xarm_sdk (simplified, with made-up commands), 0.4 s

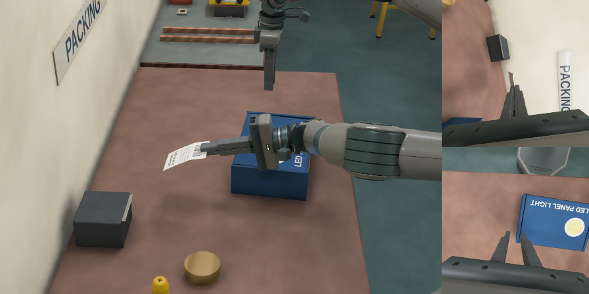R 726 -192 174, 0 1 -100, -2 100 1, 30. L 833 139 153, 98 7 -21, 21 1 98, 0. Base. Camera 532 1480 1041, 16 -83 -54, -98 -19 0
right.set_servo_cartesian([726.4, -191.5, 174.3, 179.7, -0.2, -179.0])
right.set_gripper_position(197)
left.set_servo_cartesian([833.3, 138.8, 152.5, 102.0, -0.2, 94.2])
left.set_gripper_position(1)
base.move(0.0, 0.0, 0.0)

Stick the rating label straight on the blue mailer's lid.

right.set_servo_cartesian([740.7, -159.3, 171.2, 179.7, 0.0, -179.0])
left.set_servo_cartesian([760.4, 49.9, 150.4, 102.0, -0.2, 92.9])
left.set_gripper_position(0)
base.move(0.0, -0.1, 0.0)
